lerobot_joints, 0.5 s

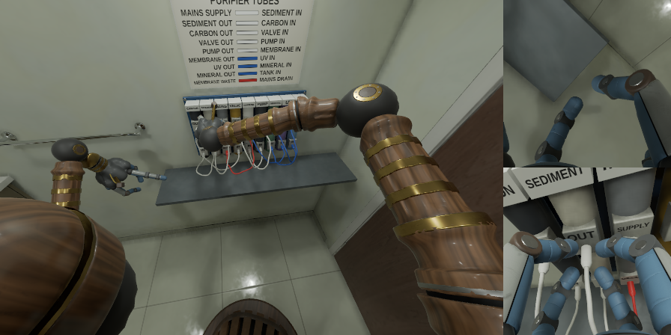R joints -11 106 -114 90 33 -57 -106, 744 397 1155, 79 46 -41, -7 -60 -80, 37, tips 0 -29 178, 27 0 178, 0 28 179, -29 0 178. L joints 99 44 -56 112 61 -112 6, 470 671 978, 33 -13 -94, -91 -32 -27, 24, tips 0 22 179, 146 0 158, 0 -22 179, -146 0 157. Torso joints 337. Base. Head 15 44. Camera 115 27 1586, 69 18 -70, 26 -97 0
{"right_j1.pos": -10.8, "right_j2.pos": 106.4, "right_j3.pos": -114.2, "right_j4.pos": 89.6, "right_j5.pos": 32.8, "right_j6.pos": -57.2, "right_j7.pos": -106.1, "right_grip.pos": 19, "right_thumb_x.pos": 0.0, "right_thumb_y.pos": -28.7, "right_thumb_z.pos": 178.2, "right_index_x.pos": 27.3, "right_index_y.pos": 0.5, "right_index_z.pos": 178.2, "right_middle_x.pos": -0.1, "right_middle_y.pos": 27.7, "right_middle_z.pos": 178.6, "right_ring_x.pos": -28.5, "right_ring_y.pos": -0.1, "right_ring_z.pos": 178.4, "left_j1.pos": 99.2, "left_j2.pos": 43.9, "left_j3.pos": -55.7, "left_j4.pos": 111.7, "left_j5.pos": 61.4, "left_j6.pos": -112.1, "left_j7.pos": 6.4, "left_grip.pos": 12, "left_thumb_x.pos": 0.0, "left_thumb_y.pos": 21.9, "left_thumb_z.pos": 178.6, "left_index_x.pos": 145.7, "left_index_y.pos": -0.2, "left_index_z.pos": 157.9, "left_middle_x.pos": -0.2, "left_middle_y.pos": -22.0, "left_middle_z.pos": 178.9, "left_ring_x.pos": -146.0, "left_ring_y.pos": -0.1, "left_ring_z.pos": 157.5, "t1.pos": 337.4, "forward.pos": 0.0, "left.pos": 0.0, "turn_left.pos": 0.0, "pan.pos": 15.1, "tilt.pos": 43.9}

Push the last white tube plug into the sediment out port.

{"right_j1.pos": -10.7, "right_j2.pos": 107.1, "right_j3.pos": -114.6, "right_j4.pos": 90.1, "right_j5.pos": 33.2, "right_j6.pos": -57.1, "right_j7.pos": -105.6, "right_grip.pos": 20, "right_thumb_x.pos": 0.0, "right_thumb_y.pos": -29.8, "right_thumb_z.pos": 178.1, "right_index_x.pos": 29.1, "right_index_y.pos": 0.5, "right_index_z.pos": 178.3, "right_middle_x.pos": -0.1, "right_middle_y.pos": 29.2, "right_middle_z.pos": 178.6, "right_ring_x.pos": -30.4, "right_ring_y.pos": -0.1, "right_ring_z.pos": 178.5, "left_j1.pos": 99.3, "left_j2.pos": 43.8, "left_j3.pos": -55.8, "left_j4.pos": 111.7, "left_j5.pos": 61.4, "left_j6.pos": -112.0, "left_j7.pos": 6.3, "left_grip.pos": 12, "left_thumb_x.pos": 0.0, "left_thumb_y.pos": 22.2, "left_thumb_z.pos": 178.6, "left_index_x.pos": 145.3, "left_index_y.pos": -0.2, "left_index_z.pos": 158.0, "left_middle_x.pos": -0.2, "left_middle_y.pos": -22.7, "left_middle_z.pos": 178.6, "left_ring_x.pos": -145.2, "left_ring_y.pos": -0.2, "left_ring_z.pos": 157.7, "t1.pos": 338.3, "forward.pos": 0.1, "left.pos": 0.1, "turn_left.pos": 0.0, "pan.pos": 15.0, "tilt.pos": 43.9}
